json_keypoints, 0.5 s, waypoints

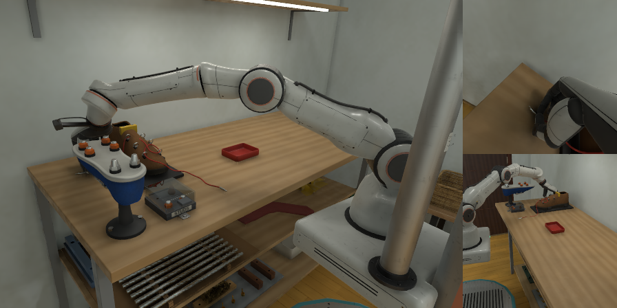R 711 557 1, 0 0 -100, 99 11 0, 0, tips 24 58 156, 27 75 158, 9 62 105, -14 57 93, -30 56 84. Base. Camera -268 726 445, 75 -55 -37, -58 -82 4
{"arm": {"points": [710.8, 557.4, 120.8, 701.2, 556.2, 0.8, 721.1, 558.3, 0.9], "thumb": [24.4, 57.7, 156.1], "index": [26.6, 75.0, 158.3], "middle": [9.2, 62.2, 105.1], "ring": [-13.7, 56.6, 93.4], "little": [-30.5, 55.6, 84.1]}, "base": [0.0, 0.0, 0.000]}

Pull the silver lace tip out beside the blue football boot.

{"arm": {"points": [710.7, 557.3, 146.8, 701.2, 556.2, 26.8, 721.1, 558.3, 26.9], "thumb": [25.4, 62.5, 153.0], "index": [27.5, 68.9, 154.7], "middle": [9.3, 62.4, 96.9], "ring": [-13.6, 56.9, 86.2], "little": [-29.4, 57.2, 77.7]}, "base": [0.0, -0.1, 0.000]}
